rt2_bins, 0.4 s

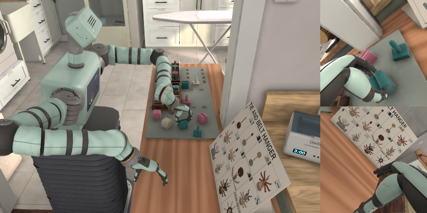R 416 -418 144, 0 0 -100, 100 0 0, 81, tips 13 -10 103, 18 89 104, 3 90 105. L 525 34 47, -1 -1 -100, -88 -47 1, 44, tips 13 -11 105, 18 -67 106, 4 -68 106. Base. Camera 516 -1000 849, -8 82 -57, 100 8 -3

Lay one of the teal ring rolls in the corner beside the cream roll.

0 128 128 128 128 128 128 0 128 128 128 128 128 128 128 128 128 127 128 126 128 128 128 193 128 126 128 128 130 128 128 132 128 128 128 128
